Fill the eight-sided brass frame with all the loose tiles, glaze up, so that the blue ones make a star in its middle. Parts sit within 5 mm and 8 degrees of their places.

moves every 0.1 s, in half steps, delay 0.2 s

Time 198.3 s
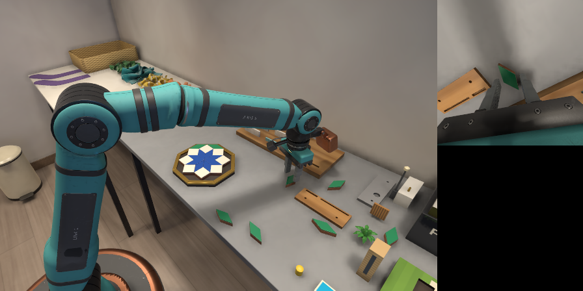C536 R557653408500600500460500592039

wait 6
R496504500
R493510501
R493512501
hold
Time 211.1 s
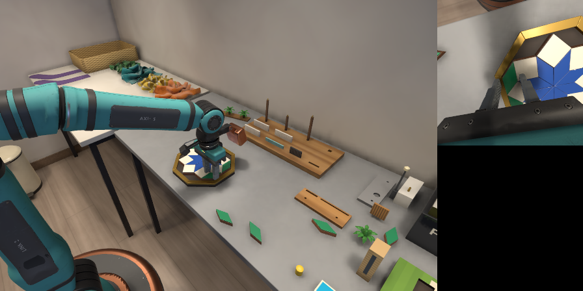C536 R488652412500600500434500575037

R500496497500498500503
R511486491500492500500
R528476480500484500500
R560476460500474500500
R586484441500464500500
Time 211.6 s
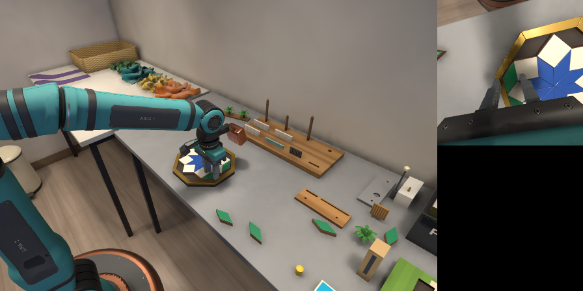C536 R488652412500600500433500574039

R604492429500458500500
R610498426500454500500
R613500424499454498500
R613502424499456498500
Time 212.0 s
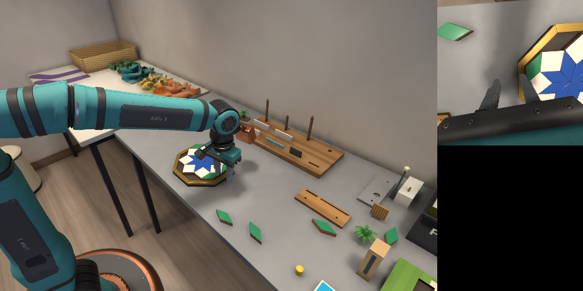C536 R501649404499600500420499560039

R613502423499456498500
R613502425499456498500
R612502425499454498500
R610502425499456498500
